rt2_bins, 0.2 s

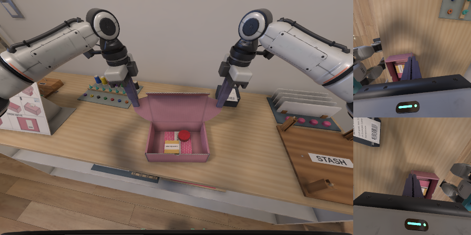R 525 -169 195, -1 9 -100, -100 1 1, 2. L 528 160 194, -1 -8 -100, 100 -1 -1, 2. Base. Head 0 49. Camera 148 0 540, 66 0 -75, 0 -100 0

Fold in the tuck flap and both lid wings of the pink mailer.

0 128 128 128 128 128 128 255 128 128 128 128 128 128 255 128 128 128 128 128
